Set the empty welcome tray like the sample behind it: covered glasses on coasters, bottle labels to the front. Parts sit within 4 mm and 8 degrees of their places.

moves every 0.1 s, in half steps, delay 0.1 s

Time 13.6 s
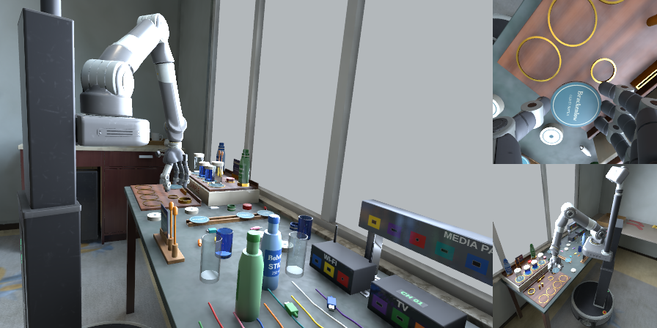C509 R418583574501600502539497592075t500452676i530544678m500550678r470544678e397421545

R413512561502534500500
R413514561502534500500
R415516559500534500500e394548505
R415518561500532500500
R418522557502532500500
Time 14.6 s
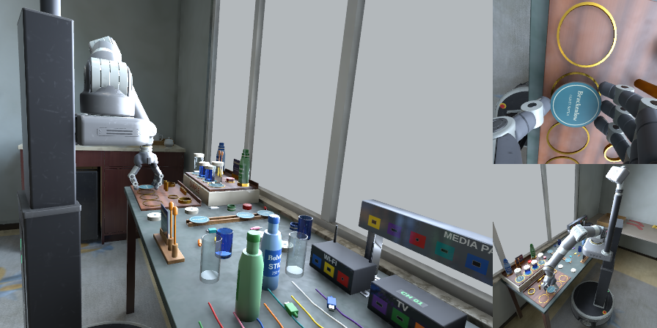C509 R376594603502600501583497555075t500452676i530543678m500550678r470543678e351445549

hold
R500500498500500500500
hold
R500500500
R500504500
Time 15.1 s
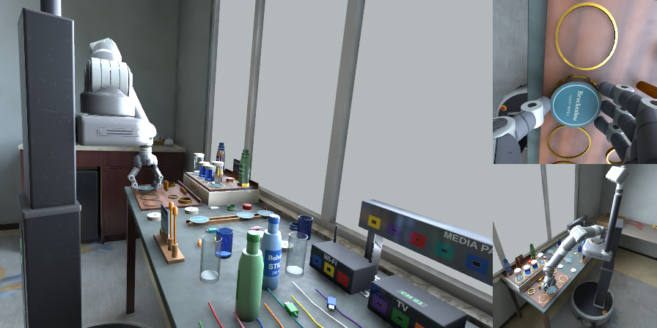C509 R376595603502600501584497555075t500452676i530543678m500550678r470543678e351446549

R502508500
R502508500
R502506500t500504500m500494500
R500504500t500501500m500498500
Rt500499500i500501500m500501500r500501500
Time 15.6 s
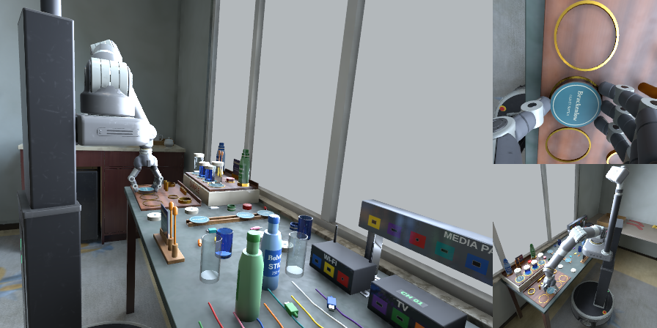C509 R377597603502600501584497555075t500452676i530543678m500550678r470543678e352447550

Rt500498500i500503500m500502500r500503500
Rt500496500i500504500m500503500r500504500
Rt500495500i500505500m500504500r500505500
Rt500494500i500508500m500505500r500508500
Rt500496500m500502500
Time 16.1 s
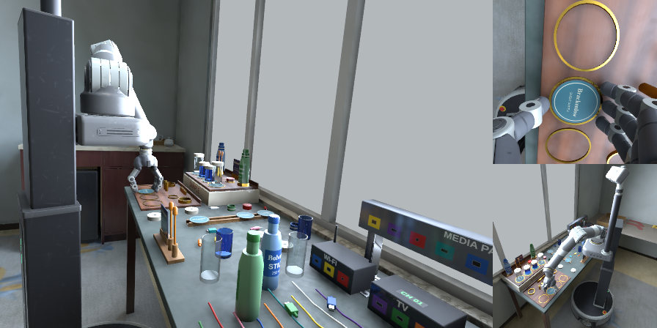C509 R377597603502600501584497555081t500448676i530547678m500553678r470547678e352447550

Rm500499500
hold
hold
hold
R502480498498498500500t500497500i500503500m500502500r500503500
R505458497498494500500
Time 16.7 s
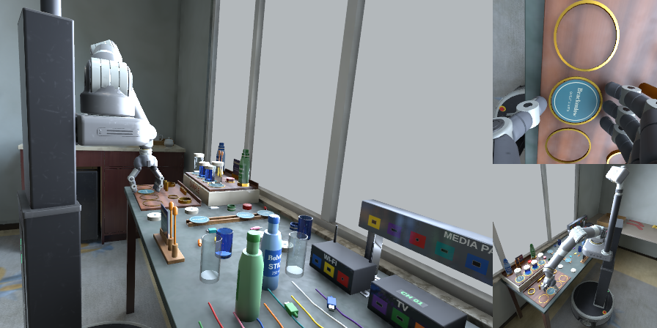C509 R377597603502600501584497555086t500445676i530553678m500554678r470553678e352447550

R515452484500486500500
R532458467500478500500
R551468448500472500500
R566480434500468500500e562444494
R569488426500468502500
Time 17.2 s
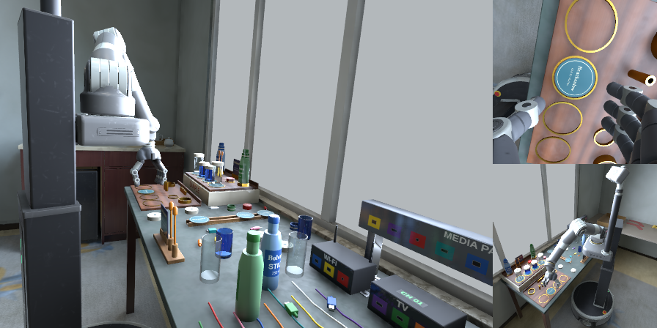C509 R384586596502600502573497568090t500442676i530556678m500556678r470556678e359434547

R571492425498468500500
R571496427498466500500
R571498425498466500500
R571498425498468500500
R571498427498468502500
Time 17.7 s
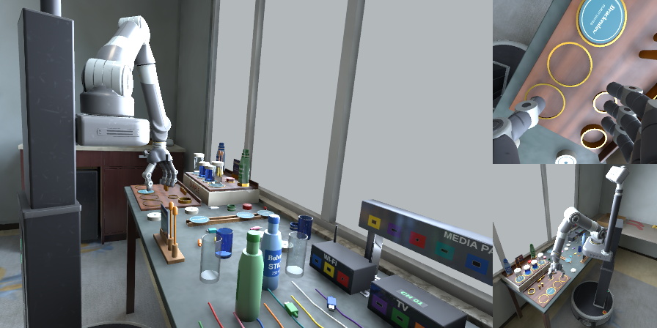C509 R403584575502600502547497588090t500442676i530556678m500556678r470556678e384422546

R571500427500468502500
R571500425500468500500
R571500425500466500500
R569502426498466500500
R571504427498468500500
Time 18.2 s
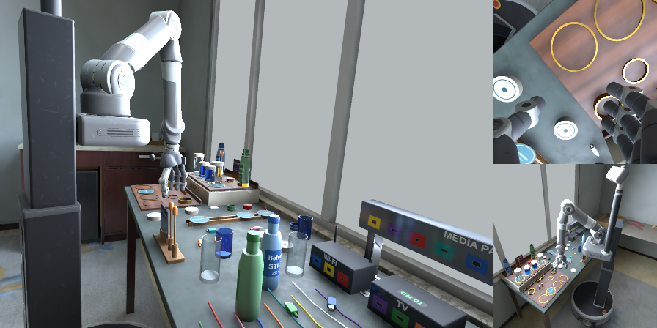C509 R423584554501600503516497599090t500442676i530556678m500556678r470556678e416417539

R571504427500468500500
R571504425500468500500
R571506425498468500500
R569508426498468500500
R569510428500468500500
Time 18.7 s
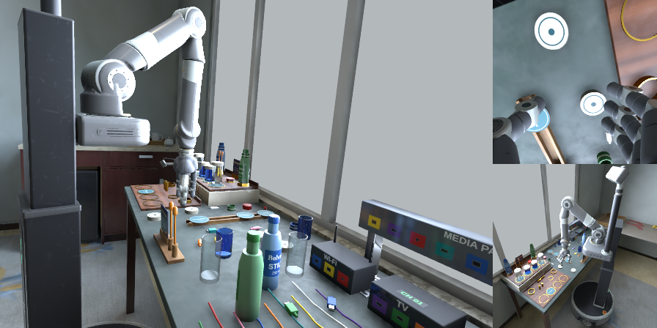C509 R442585534500600503484497599090t500442676i530556678m500556678r470556678e441417525

R566512430500468500500
R561516437498472500500
R541522458498480500500
R522526475500488500500
R510518489
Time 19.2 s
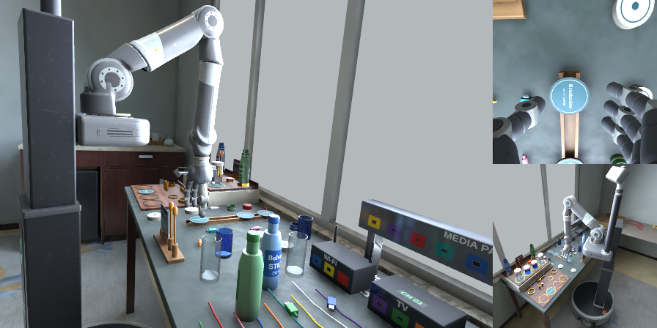C509 R459590516499600502457498590090t500442676i530556678m500556678r470556678e458422512

hold
hold
hold
R502514500
R502528502t500501500
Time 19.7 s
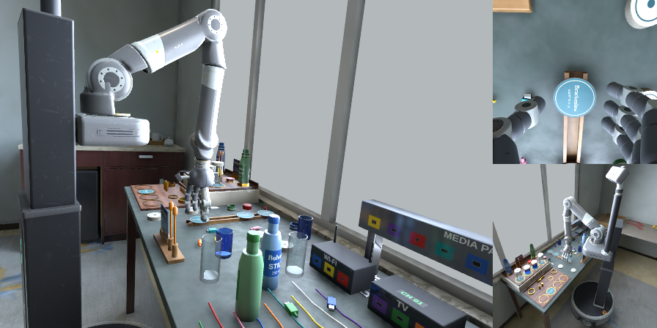C509 R460592515499600502455497589090t500442676i530556678m500556678r470556678e460424511

R500532502t500504500i500498500m500498500r500498500
R500526502t500501500
R500514500t500503500
Rt500499500
hold
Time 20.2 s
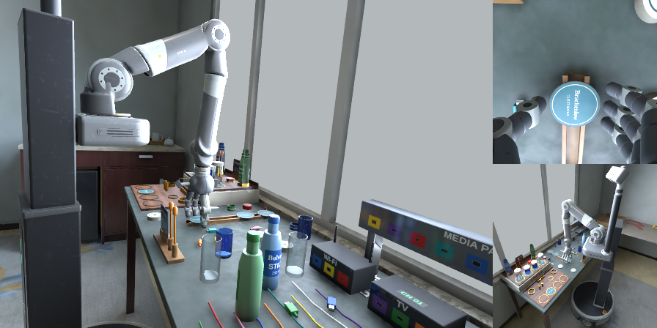C509 R460599515499600502456497590087t500444676i530554678m500554678r470554678e463431514

Rt500504500i500496500m500496500r500496500
Rt500512500i500488500m500488500r500488500
Ri500488500m500488500r500488500
Rt500501500i500499500m500499500r500499500
Rt500502500i500503500m500499500r500503500
Rt500504499i500503500m500497499r500503500
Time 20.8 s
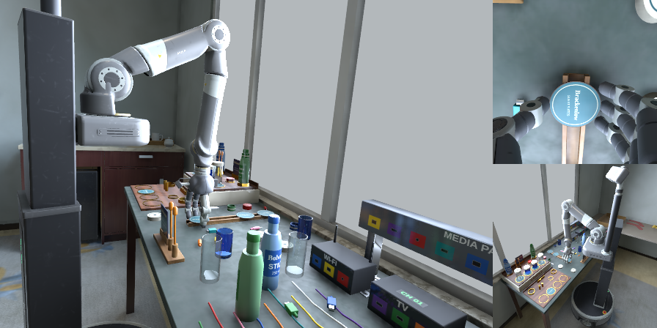C509 R460599515499600502456497590077t500449676i530545678m500550679r470545678e463431514

hold
Rt500506500i500497500m500494500r500497500
Rm500493500
Rt500505500
Rt500505500i500498500m500492500r500498500
R498498502t500506499m500492499
R493484507498502500500
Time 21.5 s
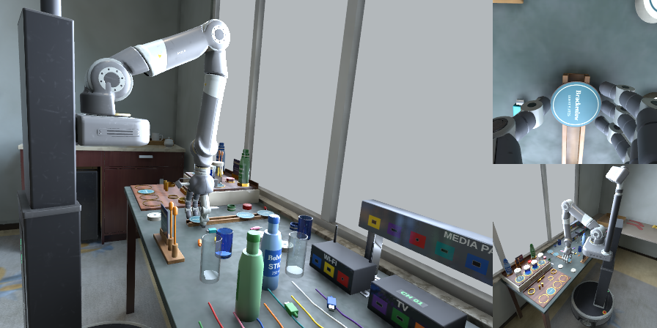C509 R460599515499600502456497590076t500451676i530545678m500550678r470545678e463431514

R485470516498508500500
R465466539500518500500
R447470562500526500500
R435476574500530500500
R430480578500532500500
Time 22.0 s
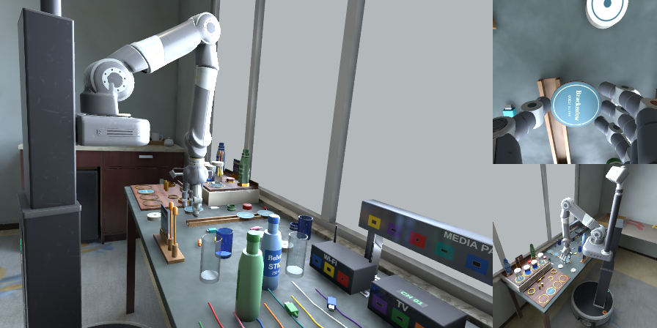C509 R451591526499600502470498595076t500452676i530544678m500550678r470544678e453424520

R430484578500532500500
R432486580500530500500
R430488580500530500500
R430490580502532500500
R430492580502532500500
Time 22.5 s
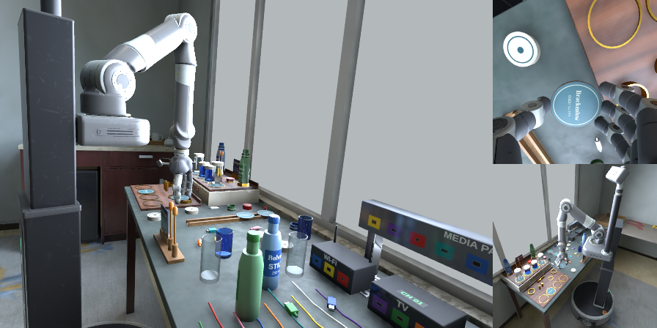C509 R431587548500600502501498600076t500452676i530544678m500550678r470544678e429420535

R430492578500530500500
R430492580500530500500e383506533
R430494580502530500500
R428496579502530500500
R430496578500530500500
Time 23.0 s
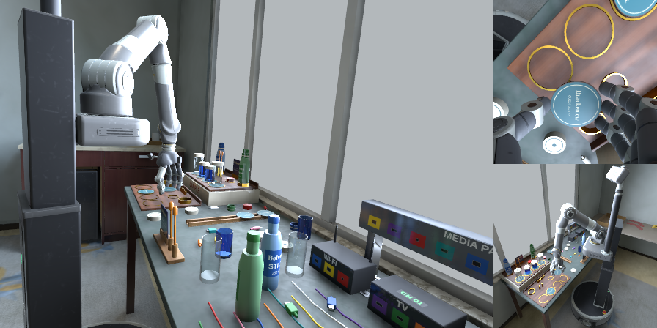C509 R412585571501600502531498595076t500452676i530544678m500550678r470544678e400421545

R430496580500530500500
R430498580502532498500
R432502580502532498500
R430502580500530500500
R430504580500530500500e417554500
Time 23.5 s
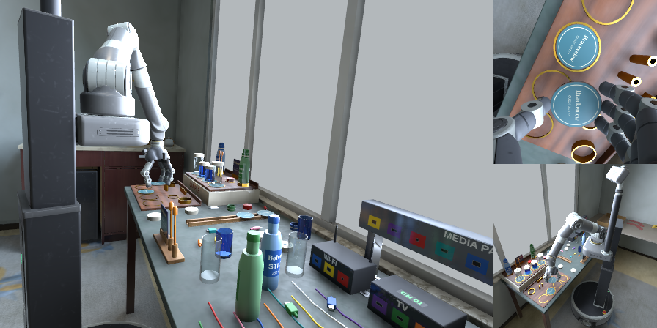C509 R392585593502600502559498581076t500452676i530544678m500551678r470544678e370429548

R430506580502532500500
R430508580502532500500
R432512578502530500500
R435522574502530500500
R440528567502528500500
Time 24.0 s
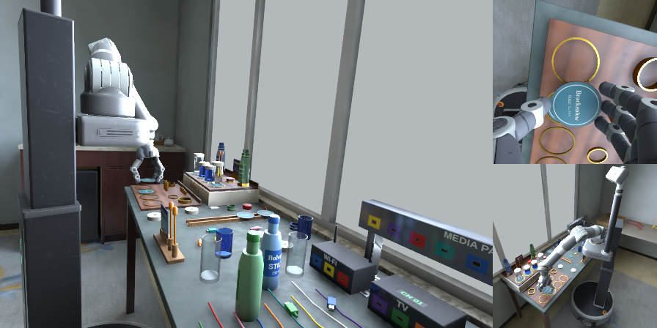C509 R373588616502600501581498559076t500452676i530544678m500550678r470544678e351446549

R460534546502522500500
R482536523502514500500
R495524507
hold
R502498500502500500500
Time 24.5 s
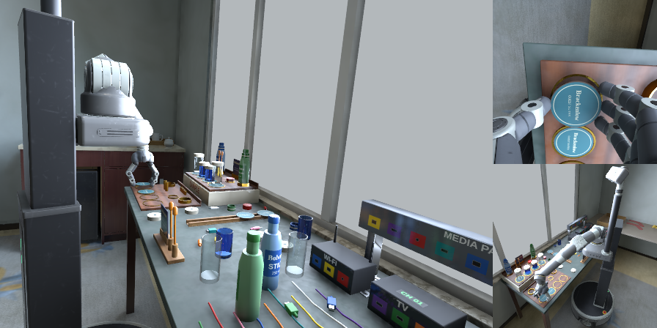C509 R365595625503600501588497547076t500452676i530544678m500550678r470544678e346461551

hold
R500500500
R500506500
R500510502
R502510502
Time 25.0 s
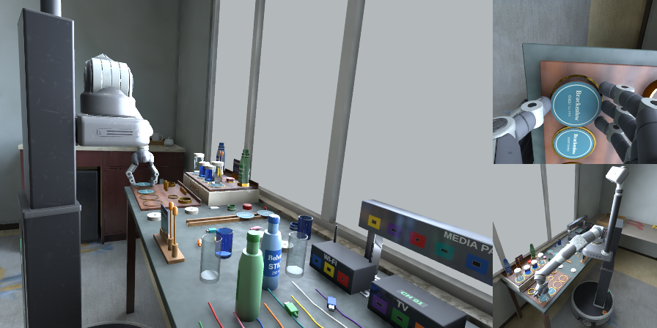C509 R365596625503600501588497547076t500452676i530544678m500550678r470544678e346462551

R502506500t500504500i500499500m500493500r500499500
Rt500501500m500498500
R500502500t500499500i500501500m500501500r500501500
R500502500t500498500i500503500m500502500r500503500
Rt500496500i500505500m500503500r500505500
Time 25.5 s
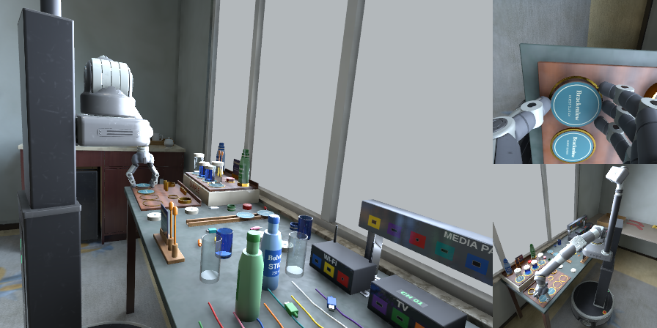C509 R365597625502600501588497547078t500451676i530544678m500552678r470544678e347463552

Rt500495500i500506500m500504500r500506500
Rt500492500i500508500m500505500r500508500
Rt500492500i500506500m500502500r500506500
Rt500492500m500499500
Rt500498500m500497500
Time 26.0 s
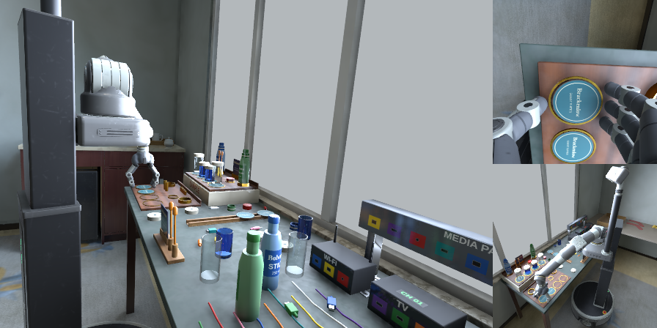C509 R365598625502600501588497547089t500444676i530553678m500557678r470553678e347463552

hold
Rt500502500
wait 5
R502498500
hold
hold
R500500498
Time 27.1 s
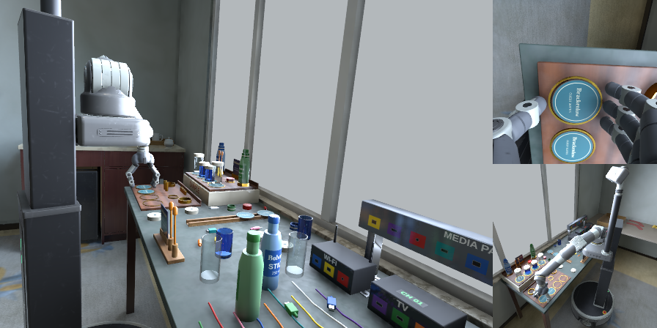C509 R365597625503600501588497547087t500444676i530553678m500554678r470553678e347463552

R500496498t500504500i500496500m500496500r500496500
R500478498t500511500i500490500m500489500r500490500e495484493
R505458495500496500500t500503500i500498500m500499500r500498500e496466489
R524442478500490500500t500502500i500498500m500498500r500498500e504440487
R545438461500486500500t500500501i500499500m500500499r500499500e515424484
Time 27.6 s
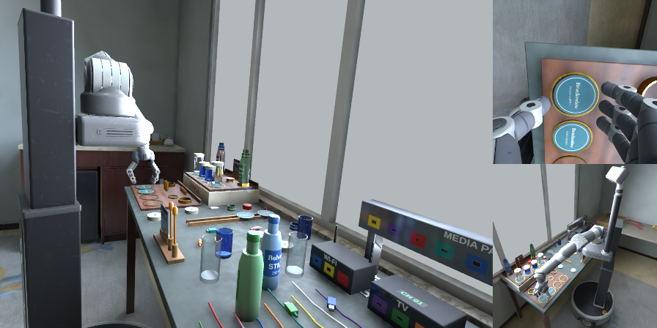C509 R367591624503600502587497549075t500450676i530548678m500549678r470548678e346459551

R559446447500482502500t500504500i500497500m500496500r500497500e525420484
R569458436498482500500t500503500i500497500m500497500r500497500e535424485
R576466431498482500500t500500499i500499500m500500501r500499500e543430487
R578470432498480500500t500503500i500498500m500498500r500498500
R578476432498482500500i500497500m500497500r500497500
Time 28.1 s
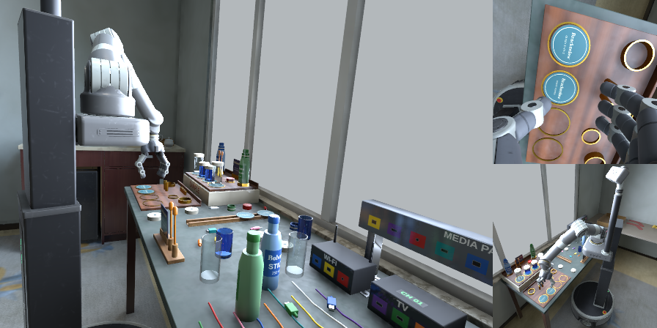C509 R385578607502600502578497563072t500451676i530546678m500547678r470546678e354437546

R580480434498482500500t500503500i500499500m500498500r500499500
R582484434498482500500i500498500m500498500r500498500
R584484435498482500500t500503500i500498500m500498500r500498500
R582486434500482500500t500501500i500499500m500499500r500499500
R584488435500482500500m500499500
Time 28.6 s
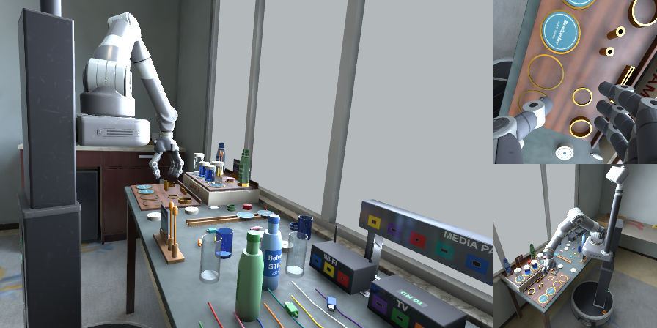C509 R407573589501600503565497576066t500455676i530543678m500544678r470543678e373422543

R584490435498482500500e569472489
R583490437498482500500
R585492439498482500500
R587492439500482500500
R587494439500482500500
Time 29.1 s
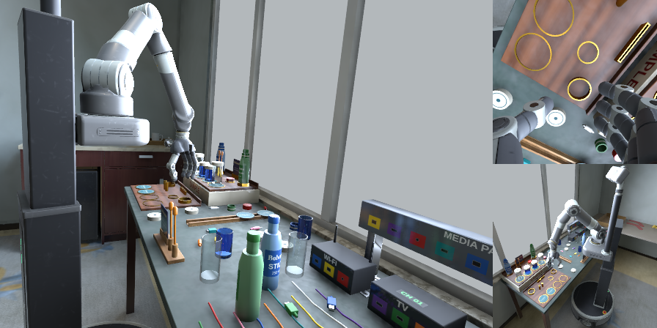C509 R431570571501600503550497587065t500455676i530543678m500543678r470543678e395414539

R587494439500482500500
R587496441500482500500
R589496442498482498500e567496475
R591498442498482500500e563500474
R588498444500482500500e568502471
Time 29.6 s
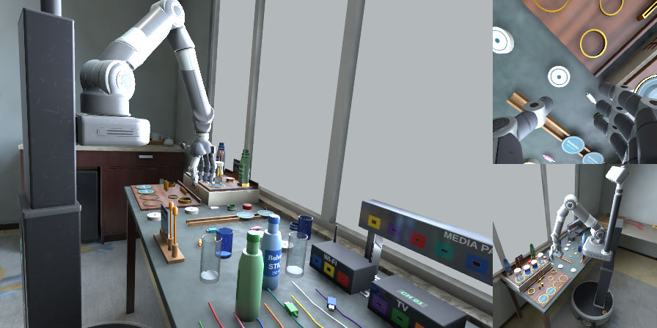C509 R455569554501600503533497594065t500455676i530543678m500543678r470543678e418410531

R590498444500482500500
R592498446500482500500
R592500446500482498500
R592500448500482498500
R592500448500482500500
